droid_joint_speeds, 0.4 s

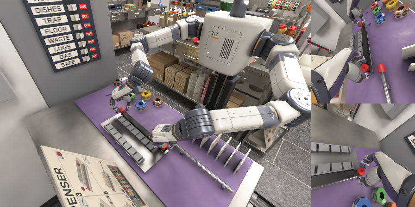R joints 73 29 -79 87 38 -94 92, 651 -172 60, 0 -1 -100, 79 -61 1, 31, tips 15 23 124, 25 69 126, 6 69 125, -10 43 56, -22 42 51. L joints 75 30 -78 67 102 -62 -44, 651 109 60, -1 0 -100, -29 96 1, 32, tips 15 -23 125, 24 -70 126, 6 -70 125, -10 -41 57, -22 -41 52. Torso joints 715. Base. Camera 930 323 568, -55 -53 -65, -71 70 4

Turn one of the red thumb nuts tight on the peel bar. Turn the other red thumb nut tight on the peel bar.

[0.01, 0.39, -0.02, 0.19, 0.37, 0.99, -1.35, 0.67, 0.001, 0.003, 0.000, -0.003, 0.002, 0.000, 0.000, 0.000, 0.000, 0.001, -0.007, 0.018, 0.000, -0.005, 0.014, 0.09, 0.18, -0.27, 0.67, -1.29, 0.31, 2.45, 0.66, 0.000, -0.003, 0.000, 0.000, 0.000, 0.000, 0.000, 0.000, 0.000, 0.000, 0.001, 0.010, 0.002, 0.002, 0.010, 0.000, 0.000, 0.000, 0.000]
